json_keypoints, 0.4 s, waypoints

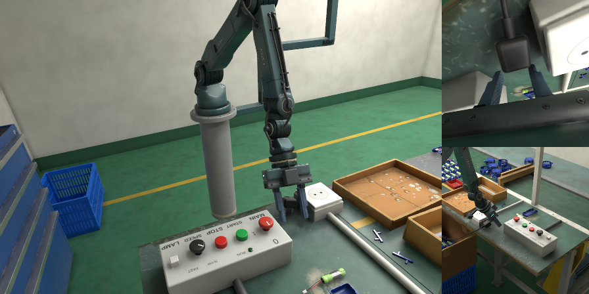R 499 26 31, 52 -11 -85, 22 98 1, 44. Camera 941 -285 490, -86 27 -44, 35 93 -9
{"arm": {"points": [436.0, 38.7, 132.7, 491.8, -5.5, 30.9, 505.8, 57.4, 31.6]}}

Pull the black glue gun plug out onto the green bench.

{"arm": {"points": [436.0, 38.7, 132.8, 492.3, -3.5, 31.0, 505.4, 55.3, 31.7]}}
